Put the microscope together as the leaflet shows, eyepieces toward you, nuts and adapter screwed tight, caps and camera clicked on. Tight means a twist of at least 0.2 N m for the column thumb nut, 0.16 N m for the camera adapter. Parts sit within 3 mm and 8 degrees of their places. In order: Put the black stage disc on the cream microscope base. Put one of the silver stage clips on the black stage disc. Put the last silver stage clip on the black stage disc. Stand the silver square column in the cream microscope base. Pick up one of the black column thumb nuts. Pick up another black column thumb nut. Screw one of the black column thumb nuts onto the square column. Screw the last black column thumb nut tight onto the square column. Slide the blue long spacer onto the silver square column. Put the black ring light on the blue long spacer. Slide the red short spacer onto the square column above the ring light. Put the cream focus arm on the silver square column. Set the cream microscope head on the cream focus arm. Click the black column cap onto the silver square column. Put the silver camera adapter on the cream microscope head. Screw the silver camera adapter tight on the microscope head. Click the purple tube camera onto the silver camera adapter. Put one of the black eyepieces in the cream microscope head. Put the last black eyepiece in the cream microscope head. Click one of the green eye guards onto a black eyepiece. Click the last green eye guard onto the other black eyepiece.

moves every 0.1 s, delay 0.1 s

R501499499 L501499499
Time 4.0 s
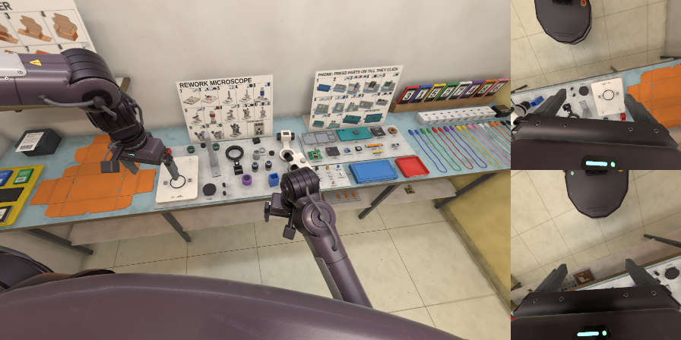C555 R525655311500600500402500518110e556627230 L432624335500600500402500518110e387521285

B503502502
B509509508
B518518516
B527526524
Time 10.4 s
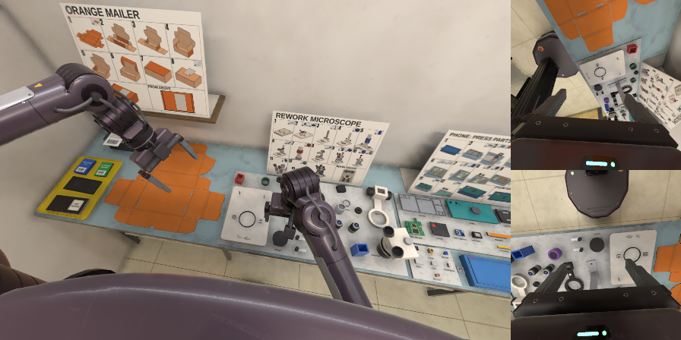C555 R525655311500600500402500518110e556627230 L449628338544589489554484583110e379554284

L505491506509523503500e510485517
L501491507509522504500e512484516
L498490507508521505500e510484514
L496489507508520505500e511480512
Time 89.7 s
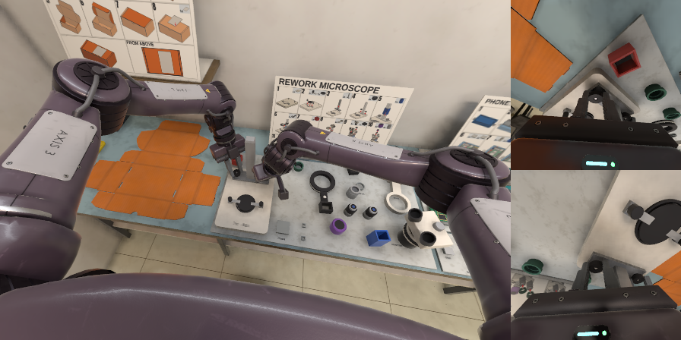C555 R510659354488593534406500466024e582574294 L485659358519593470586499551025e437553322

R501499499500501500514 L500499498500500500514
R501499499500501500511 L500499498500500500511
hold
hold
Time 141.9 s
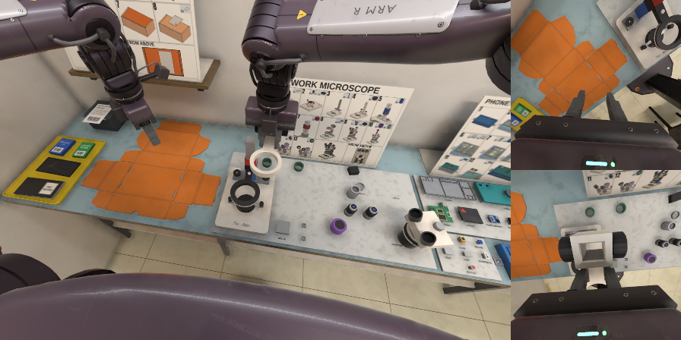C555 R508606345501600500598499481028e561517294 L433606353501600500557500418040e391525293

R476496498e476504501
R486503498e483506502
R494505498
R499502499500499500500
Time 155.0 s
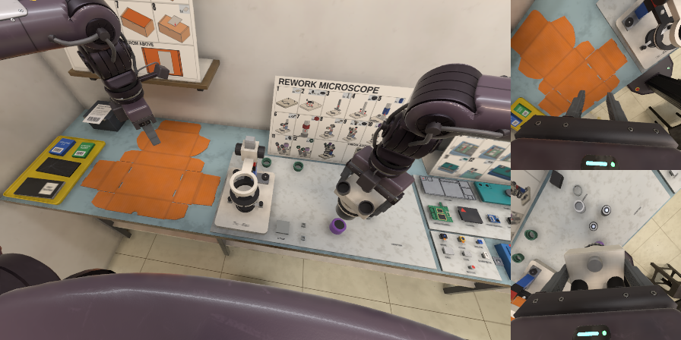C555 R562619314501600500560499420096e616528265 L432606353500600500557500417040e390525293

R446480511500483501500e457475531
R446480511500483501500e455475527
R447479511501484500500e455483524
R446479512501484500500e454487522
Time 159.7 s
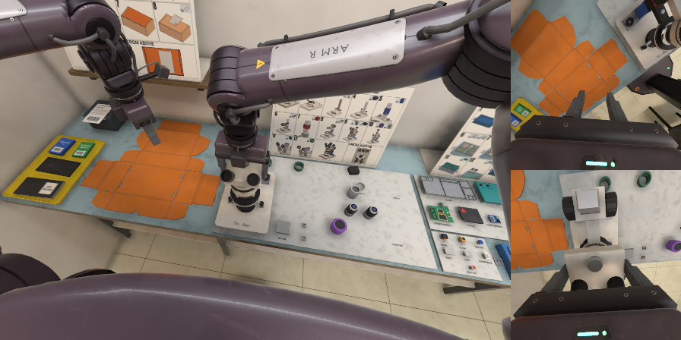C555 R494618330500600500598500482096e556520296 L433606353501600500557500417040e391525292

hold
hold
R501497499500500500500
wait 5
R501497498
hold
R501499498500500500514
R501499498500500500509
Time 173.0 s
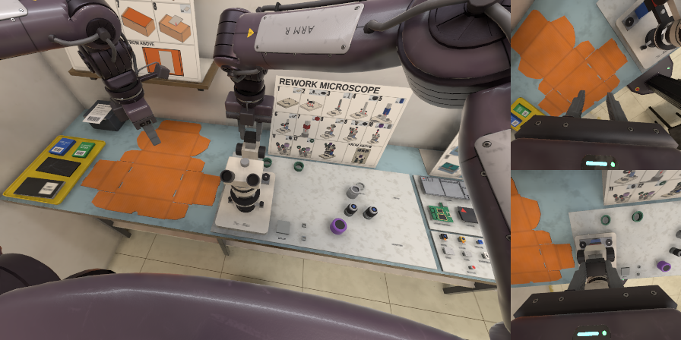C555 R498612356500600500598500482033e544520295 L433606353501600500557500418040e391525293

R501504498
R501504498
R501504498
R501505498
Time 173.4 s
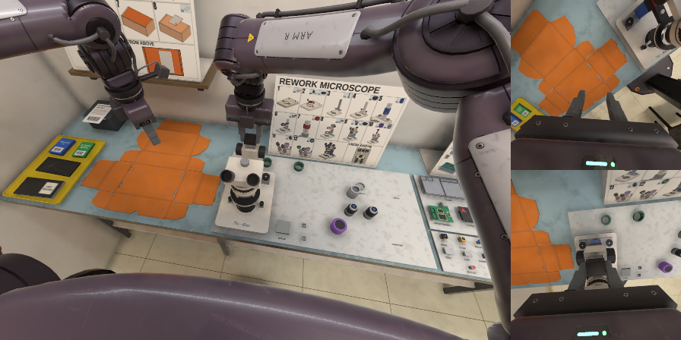C555 R498613356500600501598500482033e544522296 L433606353501600500556500417040e391525293

R501506498
hold
hold
R501503498
R501500498
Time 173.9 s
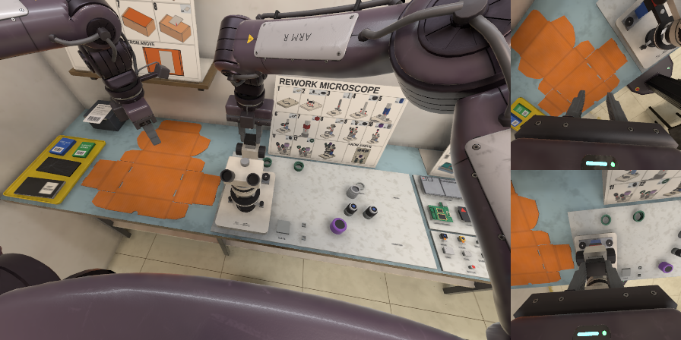C555 R498614357500600501598500481033e544522296 L433606353501600500556500417040e391525293

hold
hold
hold
R501500498501500500516
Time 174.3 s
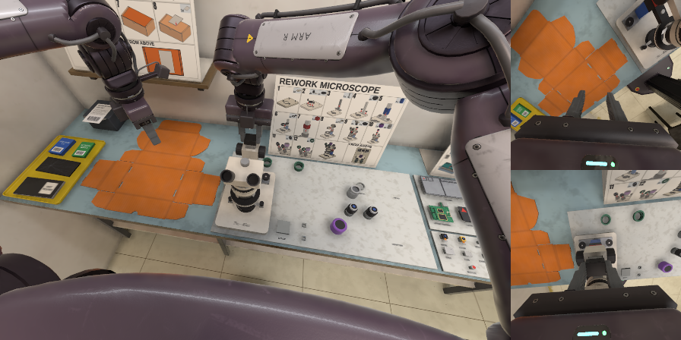C555 R498613356500600500598500482033e544522296 L433606353501600500556500417040e391525293

hold
hold
hold
hold
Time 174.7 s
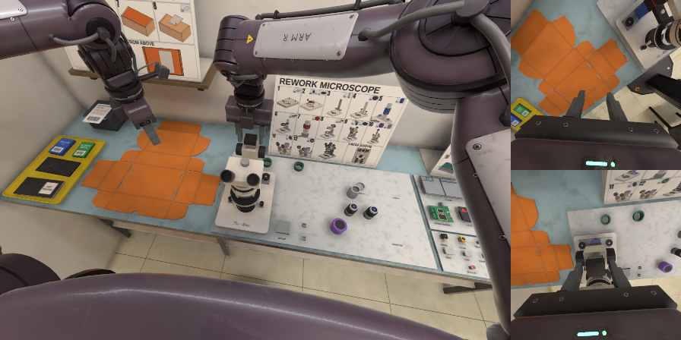C555 R498614356500600500598500482049e544522296 L433606353501600500557500417040e391525293

hold
R501494499
R501485499
R506478498500499500500
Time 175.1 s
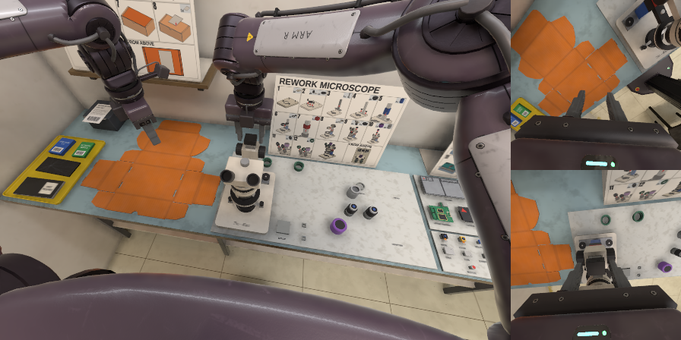C555 R498612356500600501598500482049e544522295 L433606353501600500556500417040e391525293

R515475496500497500500
R531480493500494501500
R549491490500490501500
R560501489500487500500
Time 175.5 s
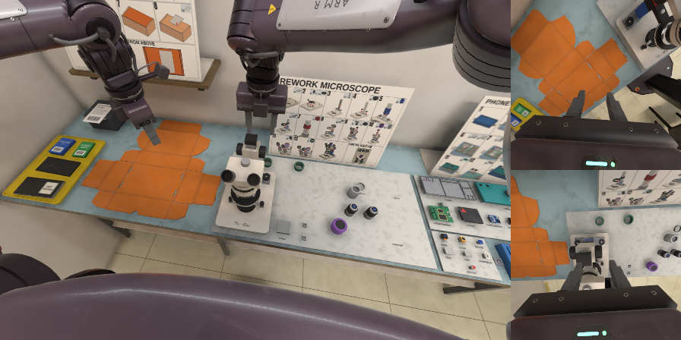C555 R508603354500600501599500489049e551515293 L433606353501600500557499418040e392525293

R561509489499486500500
R558517489499486500500
R554523490500486500500e541511497
R551528490500486500500e545525501
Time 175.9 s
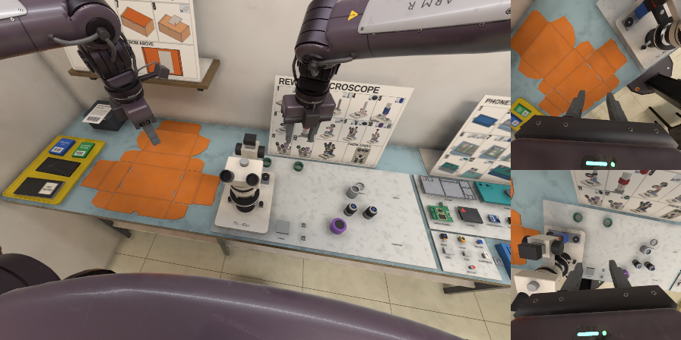C555 R534609350499600500599501511049e571510289 L433606353501600500556500417040e391525293

R551534490500487499500e543531500
R550536490500487499500e540534498
R549536490500487500500e537534495
R548536491500487500500e532530492
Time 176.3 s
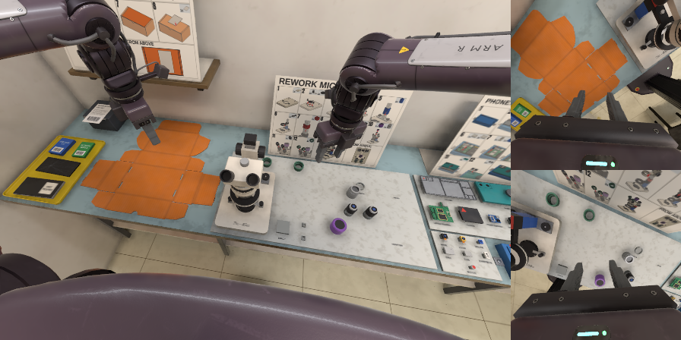C555 R556624345500600500595500531049e591523287 L432606353501600500556500417040e391525293

R548537491500487500500e527530491
R544535491500488500500e525531490
R539532492500489500500e519527491
R533529494501491500500e511518494
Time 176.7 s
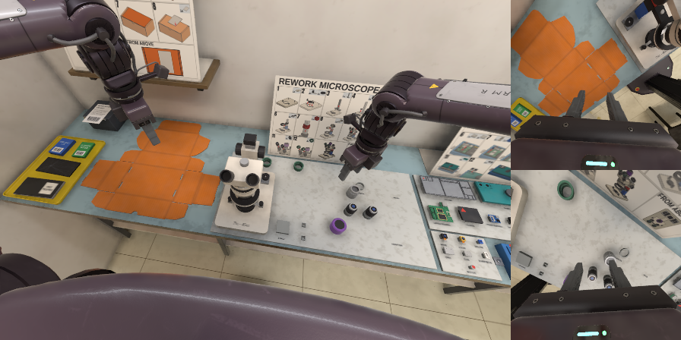C555 R576640342499600500587501549049e605536282 L432606353501600500556500417040e390525293

R525525495501493499500e508519496
R516520496500495499500e506520498
R509517497500498500500e501513501
R504511499
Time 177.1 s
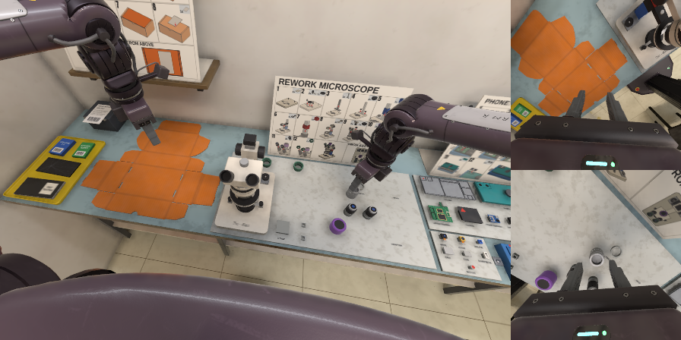C555 R586652340500600500582500557049e610545279 L432606353500600500556500417040e390525293

hold
hold
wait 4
R499500499
hold
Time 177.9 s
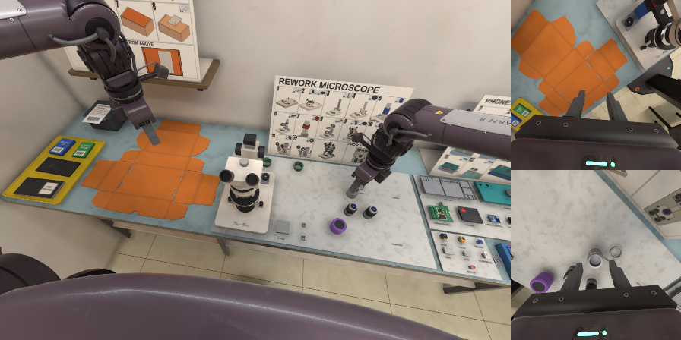C555 R586653340500600500582500557049e610546279 L432606353501600500556500417040e390525293

hold
R500499499
hold
R500500499
R500504499
R501509499
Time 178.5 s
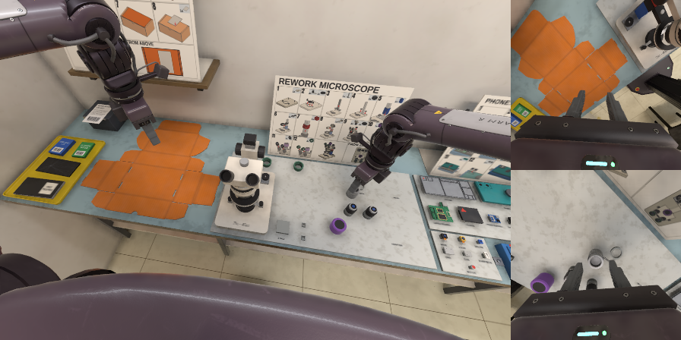C555 R586653340500600500582500557049e610546279 L432606353501600500556500417040e390525293

R501515498
R500519499
R500516499
R500510499
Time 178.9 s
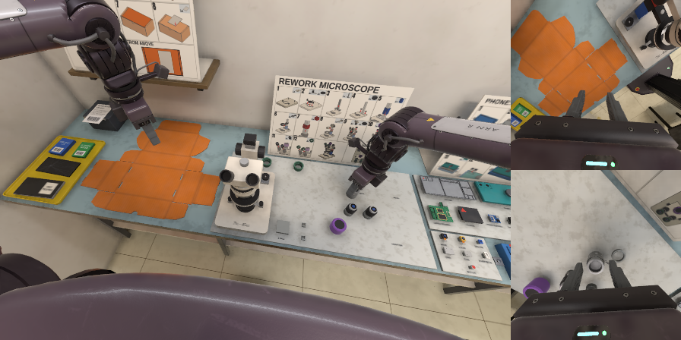C555 R586660340500600500582500557049e608550281 L432606353501600500556500417040e390525293

R500504499
hold
hold
R500499499500500500475
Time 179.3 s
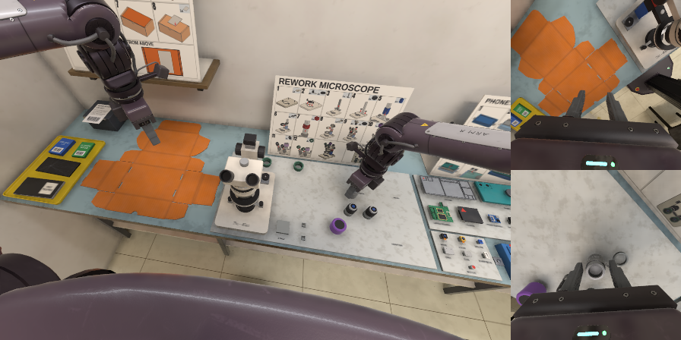C555 R586663340500600500582500557049e608551281 L432606353501600500556500417040e390525293

hold
hold
hold
hold
hold
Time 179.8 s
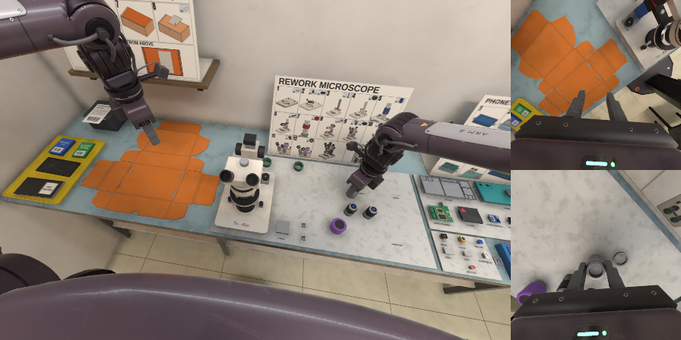C555 R586663340500600500582500557035e608551282 L432606353501600500557500417040e391525293

hold
R500493499
R500486499500499500500
R496479499500497500500
R490473498500495500500
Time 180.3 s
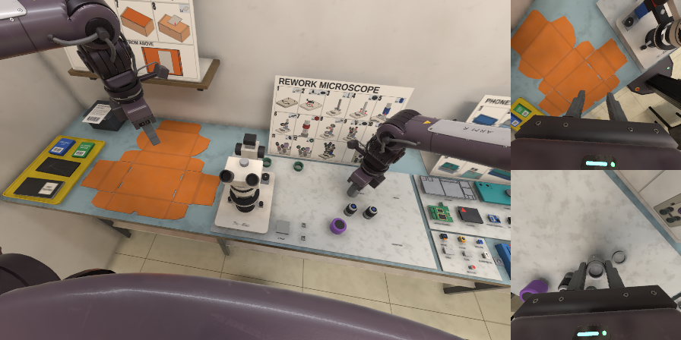C555 R586660340500600500582500557035e608550281 L432606353500600500556500417040e390525293

R481468497500490500500
R473465496500485500500
R466462497500482500500
R462460497500480500500
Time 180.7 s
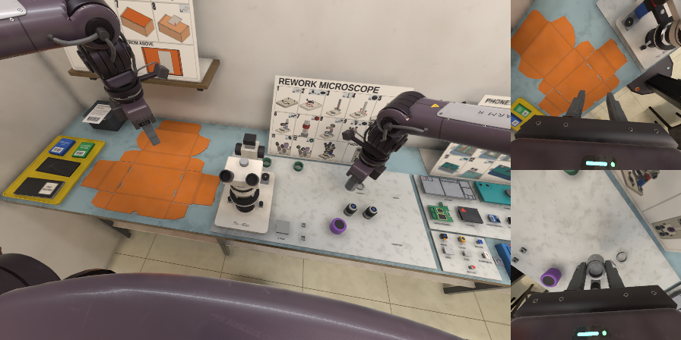C555 R578646339500600500572500569035e608542280 L432606353500600500556500417040e390525293

R460459496500478500500
R459459496500478500500e480475509
R460460495499478500500
R460460496499478500500
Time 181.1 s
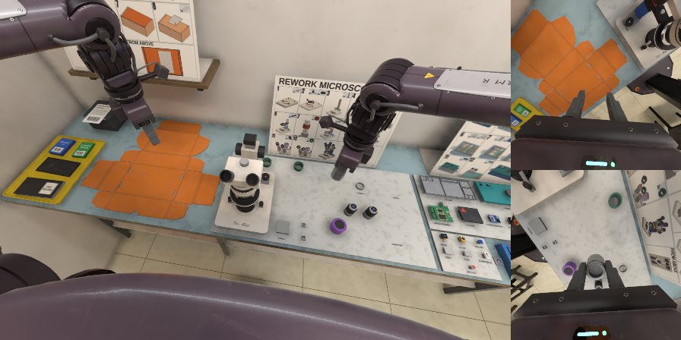C555 R560628339500600501546499589035e602532283 L432606353500600500557500417040e391525293

R460460496500478500500
R459460496500478501500e470470505
R458462496500478501500e466468503
R457465495500478500500
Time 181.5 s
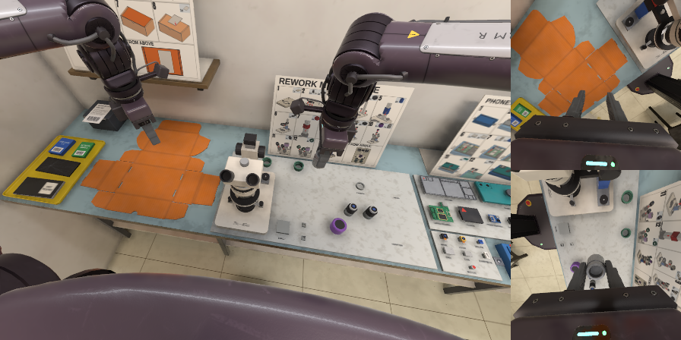C555 R542611338500600500513500599035e592520285 L432606353501600500556500417040e391525293

R454470495500477500500
R451475496500477500500
R449484495500477500500
R448492495500478500500
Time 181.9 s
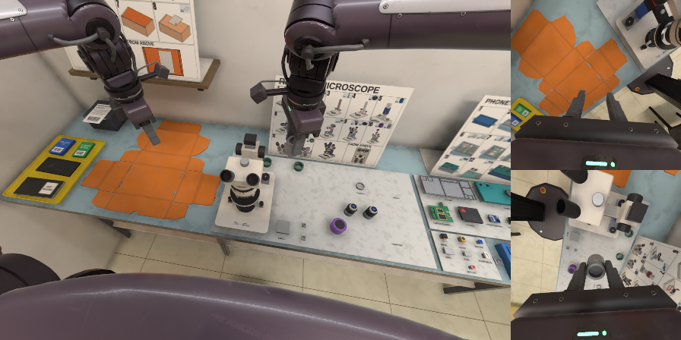C555 R521597337500600500478500598035e576510287 L432606353500600500557500417040e391525293

R452496495500481501500
R459499495500484501500
R471504496501488501500
R481509497501492501500
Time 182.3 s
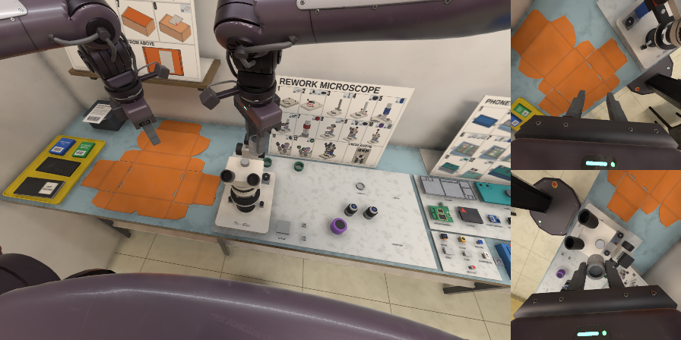C555 R500595335500600500450501586035e559509290 L433606353501600500557500418040e391525293

R492511499500496500500
R499511499
R501507499
R501502498
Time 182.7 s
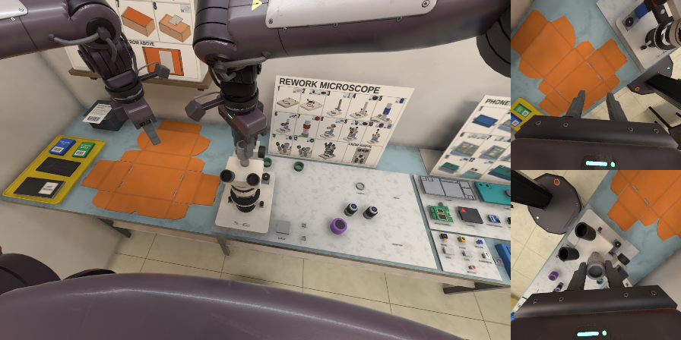C555 R494600335500600500443500582035e554511291 L433606353501600500556500417040e391525293

hold
hold
hold
hold
